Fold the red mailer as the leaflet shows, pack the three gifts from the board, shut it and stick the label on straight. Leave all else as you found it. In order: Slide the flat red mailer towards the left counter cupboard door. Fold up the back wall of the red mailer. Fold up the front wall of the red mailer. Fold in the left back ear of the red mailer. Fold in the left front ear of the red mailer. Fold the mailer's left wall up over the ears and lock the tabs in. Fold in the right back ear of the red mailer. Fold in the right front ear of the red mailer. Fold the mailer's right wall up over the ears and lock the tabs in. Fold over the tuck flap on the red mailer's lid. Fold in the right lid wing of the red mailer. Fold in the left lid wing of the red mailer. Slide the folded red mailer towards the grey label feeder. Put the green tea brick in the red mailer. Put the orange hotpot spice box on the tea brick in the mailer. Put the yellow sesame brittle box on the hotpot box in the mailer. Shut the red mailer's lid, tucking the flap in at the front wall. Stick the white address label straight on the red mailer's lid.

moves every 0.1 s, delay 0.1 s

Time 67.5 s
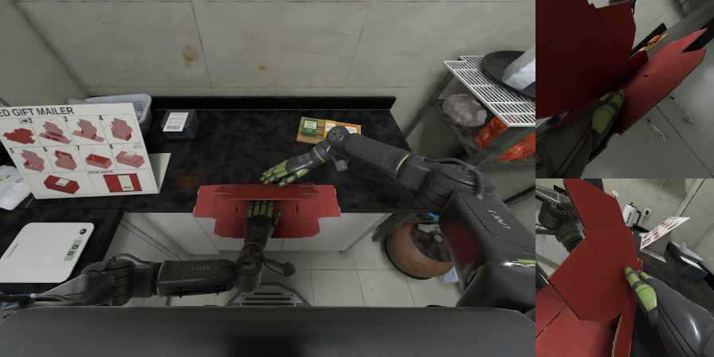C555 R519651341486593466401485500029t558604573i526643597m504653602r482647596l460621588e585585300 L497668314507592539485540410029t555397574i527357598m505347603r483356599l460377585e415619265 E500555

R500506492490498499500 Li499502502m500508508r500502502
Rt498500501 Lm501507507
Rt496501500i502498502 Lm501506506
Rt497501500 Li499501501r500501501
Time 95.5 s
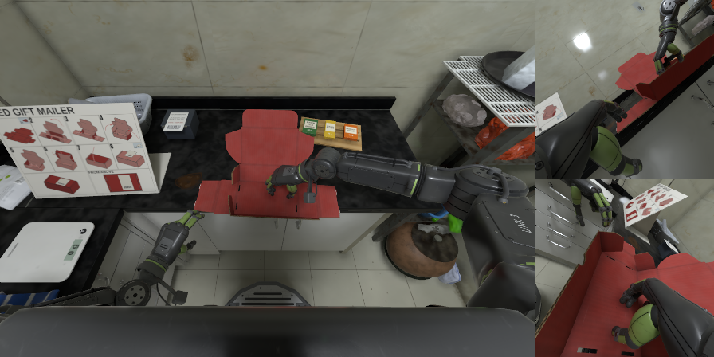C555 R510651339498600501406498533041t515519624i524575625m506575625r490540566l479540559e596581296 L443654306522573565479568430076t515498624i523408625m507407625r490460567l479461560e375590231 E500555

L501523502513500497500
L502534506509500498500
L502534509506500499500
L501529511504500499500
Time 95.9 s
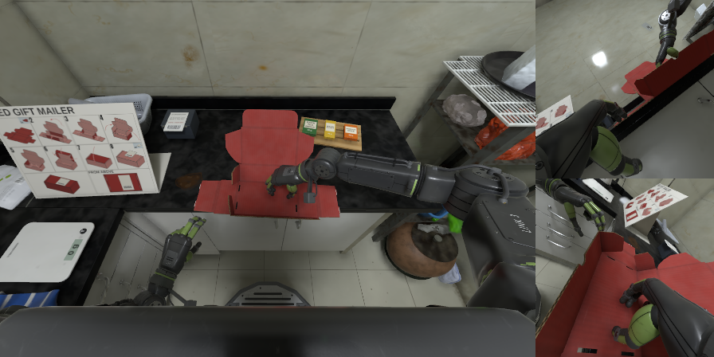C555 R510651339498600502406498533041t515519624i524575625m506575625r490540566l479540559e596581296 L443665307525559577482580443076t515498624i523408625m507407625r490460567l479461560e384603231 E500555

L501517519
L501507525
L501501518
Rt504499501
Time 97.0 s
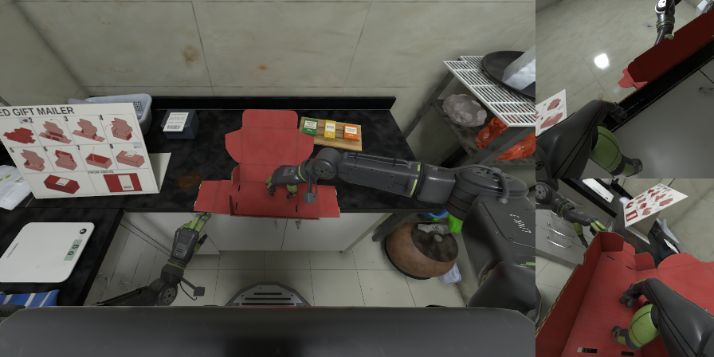C555 R510652339498600501406498533041t515519624i524575625m506575625r490540566l479540559e596581296 L444671315525557578483582445076t515498624i523408625m507407625r490460567l479461560e389608235 E500555

hold
hold
L501499500
L500490501500504500500
L499475503500511500500
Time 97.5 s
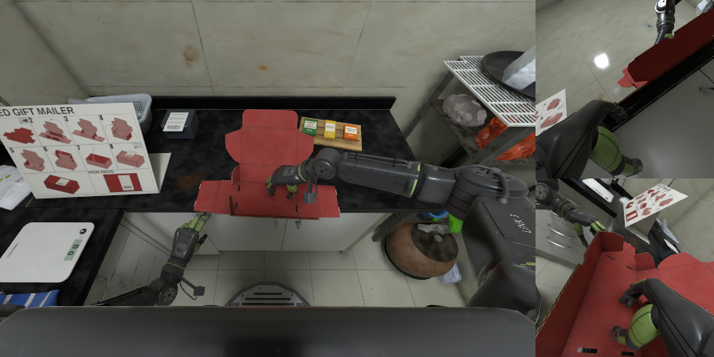C555 R510652339498600501406498533041t515519624i524575625m506575625r490540566l479540559e596581296 L444671316526557578483582445076t515498624i523408625m507407625r490460567l479461560e387607235 E500555

L498464507500516500500
Rt505499501 L500461512500517500500m499500500e474466519
L501465515500518500500
L502472515499519501500m499498500
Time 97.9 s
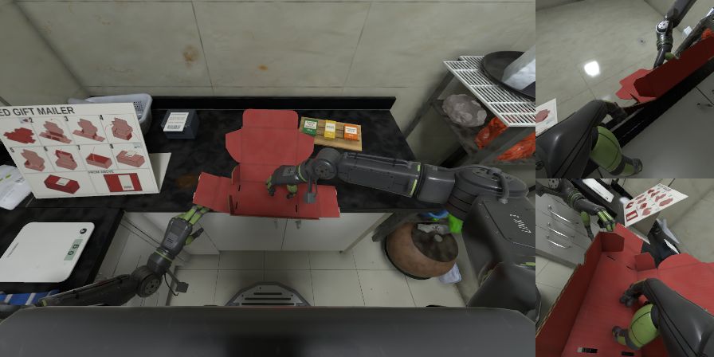C555 R510652340498600502406498533041t515519624i524575625m506575625r490540566l479540559e597581296 L444656319543557570471582451075t515498624i523408625m506410625r490460567l479461560e377593242 E500555

L503477513499519502500m500498500
L505479513499519502500
L506480514498519501500
L507480514498519501500
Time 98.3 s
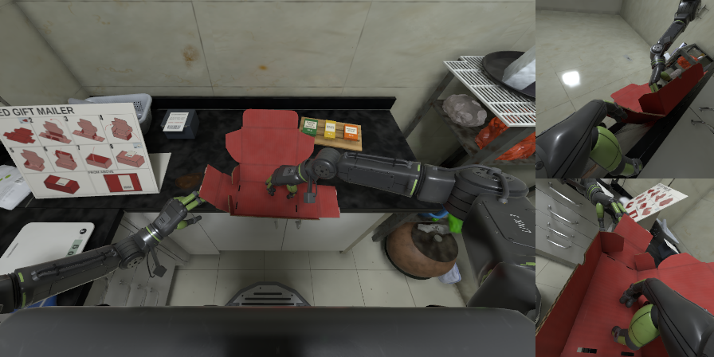C555 R510652339498600501406498533041t515518624i524575625m506575625r490540566l479540559e597581296 L446647324559559554456580460075t515498624i523409625m506408625r490460567l479461560e374585251 E500555

L509482514498519502500
Rt505500501 L511483513499519503500i501498500
L514483513499519503500i501497500
L517483513499519503500
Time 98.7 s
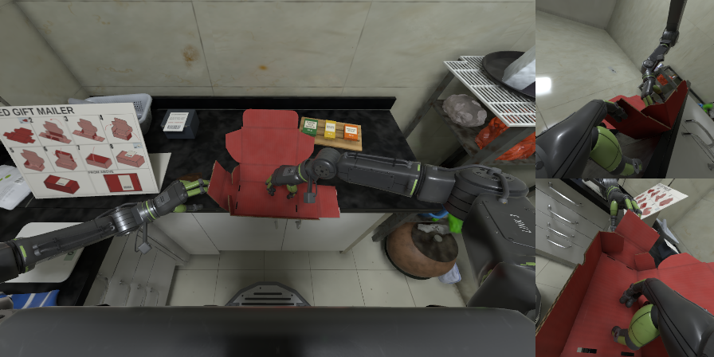C555 R510652339498600501406498533041t515518624i524575625m506575625r490540566l479540559e597581296 L450640328570563534443578473075t515498624i524409625m506407625r490460567l479461560e375581261 E500555

Rt504500501 L518484513499519503500
L519485512498519503500
L516486510502516504500
L511488508509511506500
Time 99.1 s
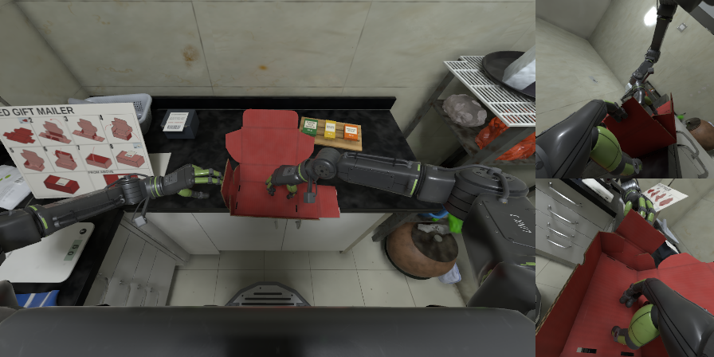C555 R510651339498600501406498533041t515518624i524575625m506575625r490540566l479540559e597581296 L457634333574567512434575490076t515498624i524408626m506407625r490460567l479461560e380579274 E500555

L505492504510506506500i500498500
L502496501506503503500
hold
hold
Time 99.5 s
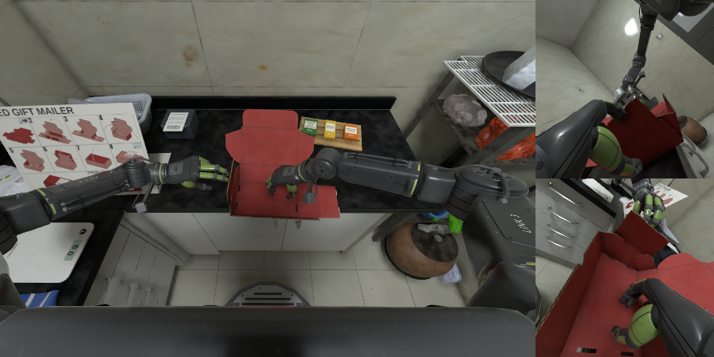C555 R510651339498600501406498533041t515519624i524575625m506575625r490540566l479540559e597581296 L459632335571570514430571504076t515498624i524407626m506407625r490460567l479461560e380578276 E500555

hold
Rt503501501
L502499499i499499499
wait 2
Rt503500501 Li500499500
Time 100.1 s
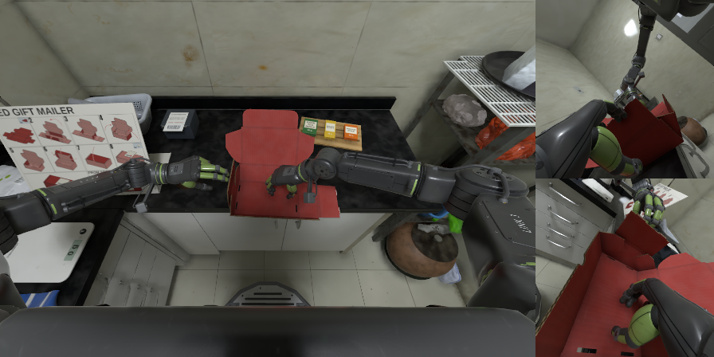C555 R510651339498600501406498533041t515519625i524575625m506575625r490540566l479540559e597581296 L459632335571569514430571504076t515498624i523407625m506407625r490460567l479461560e380578276 E500555

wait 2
Rt503500500 L486495493497495506500t500495500i500503500m500502500r500500499
L472490487494491512500t500487501i500507501m500506500r500500498l500500498
L470485485493490514500t500479499i500512500m500510499r500500497l500500497
L476484485493490514500t500503500i501500500m500501500r500500501l500501500
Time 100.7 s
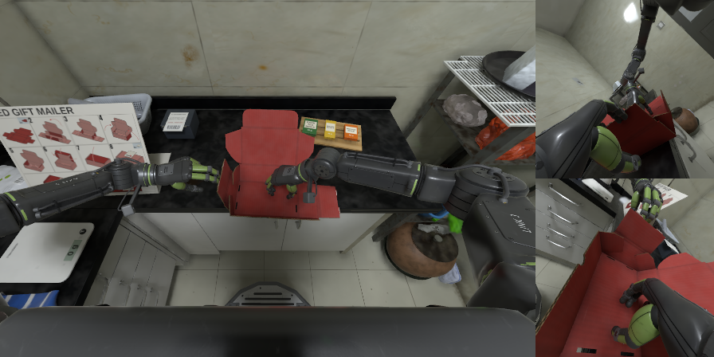C555 R510651339498600501406498533041t515519625i524575625m506575625r490540566l479540559e597581296 L449629331558580515421560491057t515486625i523415626m506414625r490460565l479461558e373569267 E500555

L483482486493489513500i501495500l500500502
L488481486492489513500l500500502
L490480486492489512500
L493480487492488511500m500499500
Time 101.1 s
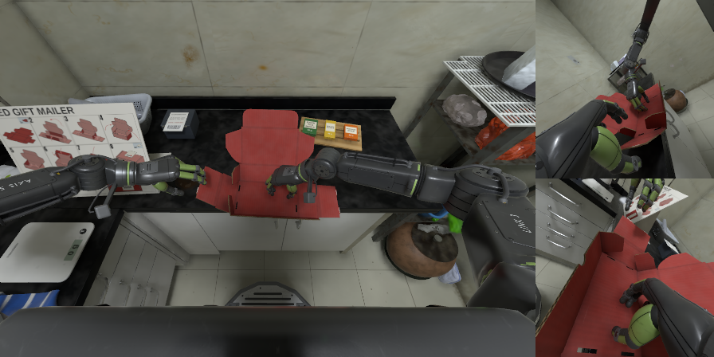C555 R510651339498600501406498533041t515519624i524575625m506575625r490540566l479540559e597581296 L442622325539591514413541472070t515496625i524411626m506411625r490460567l479461560e367557256 E500555

Rt503500500 L503488489492487504500
L515497492493486496500
L520502494492486492500
L520503495492486491500
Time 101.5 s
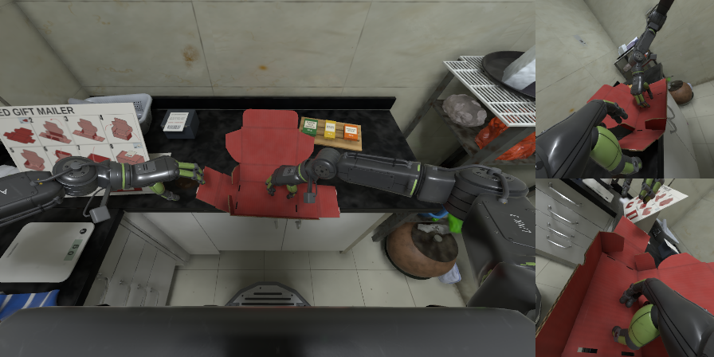C555 R510652339498600501406498533041t515519624i524575625m506575625r490540566l479540559e597581296 L446620321537592511422538450071t515496624i524411626m506411625r490460567l479461560e366555252 E500555

L521503495493486491500
L521502494493487490500
Rt504500501 L521502494492487490500
L521502495492487490500
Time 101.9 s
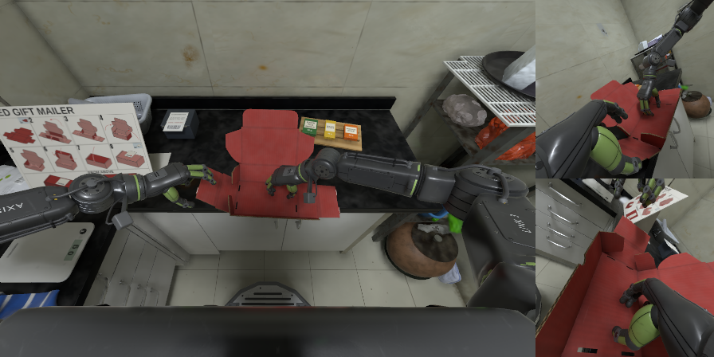C555 R510652339498600501406498533041t515519624i524575625m506575625r490540566l479540559e597581296 L455621319548587509440541431071t515496624i524411626m506411625r490460567l479461560e367557254 E500555

L521501496492488490500
L521502495492488490500
L522502495491488490500e504513509
L521502496491488491500
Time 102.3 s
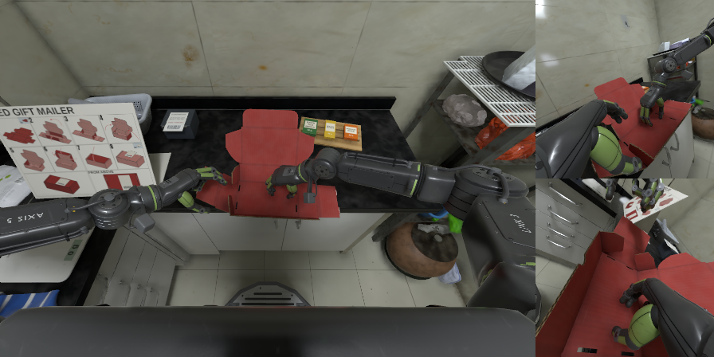C555 R510652339498600501406498533041t515519624i524575625m506575625r490540566l479540559e596581296 L464621317559580509460539417071t515496624i524411626m506411625r490460567l479461560e368561258 E500555

L519506497490488494500
L519509498488488498500
L517511499487489503500
L516511500488491506500
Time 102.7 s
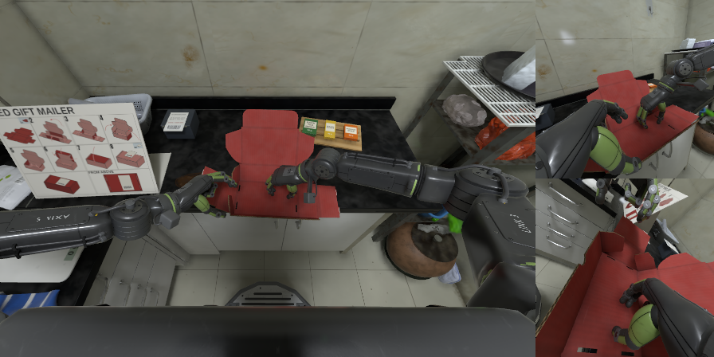C555 R510652339498600501406498533041t515519624i524575625m506575625r490540566l479540559e597581296 L472625316561579506478524406071t515496624i524411626m506411625r490460567l479461560e372564267 E500555

L515510500488494509500
L514509501488497512500
L512508502489500514500e524482541
L510507502489502515500e527477540
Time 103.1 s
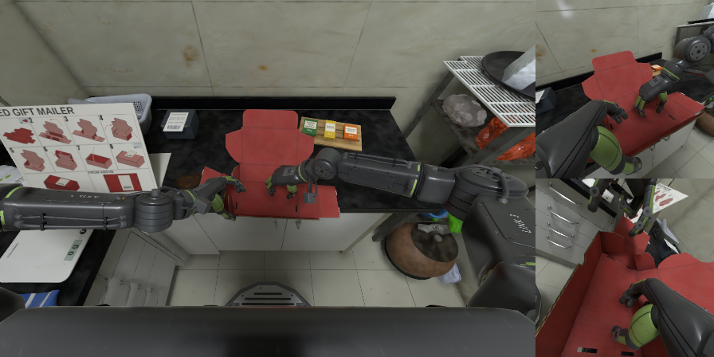C555 R510652339498600501406498533041t515519624i524575625m506575625r490540566l479540559e596581296 L477629316547588495481505402071t515496624i524411626m506411625r490460567l479461560e380560283 E500555

Rt504500501 L509505502489504515500e527473536
L509503502489505514500e530472533
L508502503489506513500
L507503503488506513500e532476525
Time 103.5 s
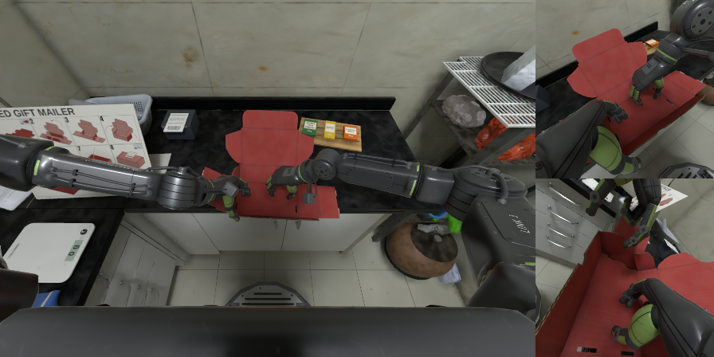C555 R510653339498600501406498533041t516519624i524575625m506575625r490540566l479540559e596582295 L480633317527594478475484405071t515496624i524411626m506411625r490460567l479461560e393549297 E500555

Rt503499501 L508503503488506513500e529484521
L509504503489506511500e531488519
L506514502493504507500e522499514
L503526500e513513509
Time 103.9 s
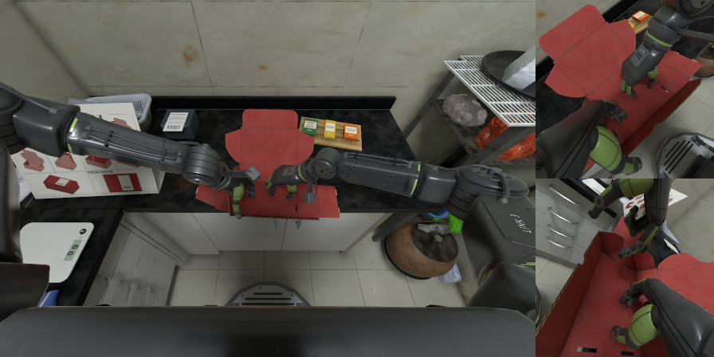C555 R510651339498600501406498533041t516519624i524575625m506575625r490540566l479540559e596581296 L482635318510592463471467410071t515496624i524411626m506411625r490460567l479461560e404543305 E500555

L501532499
L501530500
L501519499
hold
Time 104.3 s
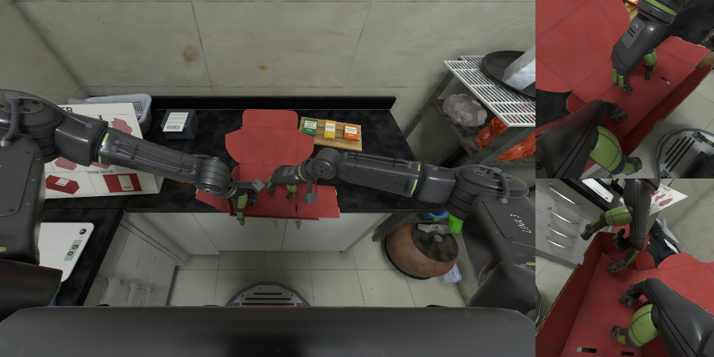C555 R510651339498600501406498533041t515519625i524575625m506575625r490540566l479540559e596581295 L483647318509592462471466411071t515496624i524411626m506411625r490460567l479461560e407552307 E500555

Rt503499501
L500499500
hold
Rt502498501 Le491512495
Le485526490
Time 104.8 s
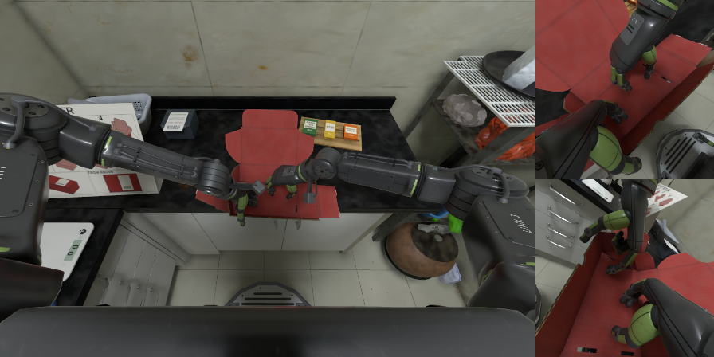C555 R510651339498600501406498533041t515519625i524575625m506575625r490540566l479540559e596581295 L483647318509592462471466410071t515496624i524411626m506411625r490460567l479461560e406554306 E500555

Le484532487
Rt502498500 L500500498499500500500e485532486
Le488533485
L500500499e491532485
